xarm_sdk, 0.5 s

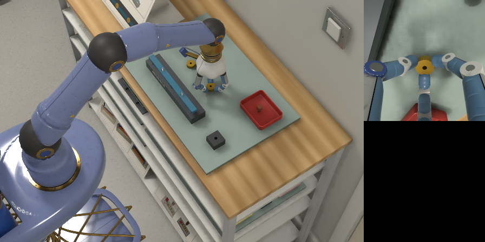R 578 -92 892, 0 -1 -100, 99 -10 0, 22, tips 0 -19 146, 17 10 146, -16 9 146. Base. Camera -114 -894 2412, 31 42 -85, 79 -62 -3
arm.set_servo_cartesian([577.7, -92.3, 892.4, -179.9, 0.7, 84.1])
arm.set_gripper_position(130)
arm.move_thumb(0.0, -18.6, 146.0)
arm.move_index(16.7, 10.1, 146.5)
arm.move_middle(-15.9, 9.3, 145.8)
base.move(0.0, 0.0, 0.0)

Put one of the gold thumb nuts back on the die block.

arm.set_servo_cartesian([535.8, -84.7, 962.4, -179.5, 0.1, 128.6])
arm.set_gripper_position(41)
arm.move_thumb(0.0, -8.6, 142.0)
arm.move_index(3.5, 1.0, 139.4)
arm.move_middle(-4.0, 2.1, 139.9)
base.move(0.1, -0.1, 0.0)
